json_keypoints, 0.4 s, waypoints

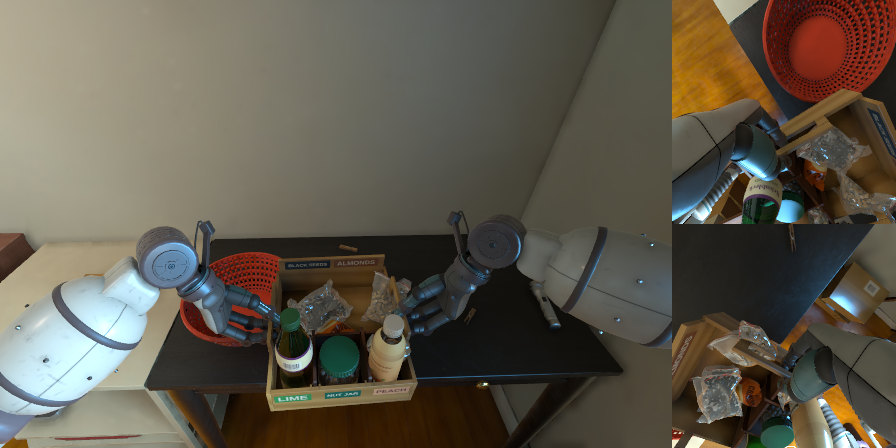R 574 -65 1003, -21 85 -48, 9 -47 -88, 4, tips 21 53 151, 29 75 154, 6 78 154. L 519 197 1006, 19 -86 -47, 11 -46 88, 6, tips 21 -49 152, 29 -74 153, 5 -76 153. Base. Head 8 36. Camera 147 13 1541, 80 11 -59, 14 -99 0
{"right": {"points": [599.0, -167.1, 1060.0, 572.9, -59.1, 1013.2, 574.9, -70.2, 992.4], "thumb": [20.7, 52.6, 151.0], "index": [29.3, 75.4, 154.0], "middle": [6.0, 78.1, 154.0]}, "left": {"points": [496.4, 300.2, 1063.1, 520.2, 190.9, 1017.7, 517.5, 202.8, 995.0], "thumb": [20.6, -49.0, 151.9], "index": [28.9, -74.2, 153.4], "middle": [4.7, -76.2, 153.5]}, "base": [0.0, 0.0, 0.000], "head": [0.141, 0.628]}

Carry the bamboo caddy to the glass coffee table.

{"right": {"points": [600.4, -172.5, 1065.3, 574.9, -64.9, 1017.8, 576.5, -74.2, 1000.1], "thumb": [26.3, 78.7, 138.9], "index": [29.0, 55.0, 146.0], "middle": [6.2, 64.4, 149.0]}, "left": {"points": [494.6, 303.3, 1068.5, 518.5, 195.1, 1021.2, 516.3, 204.4, 1003.3], "thumb": [24.4, -72.2, 142.7], "index": [29.0, -53.6, 144.7], "middle": [5.9, -62.2, 147.2]}, "base": [-9.8, 0.0, 0.011]}
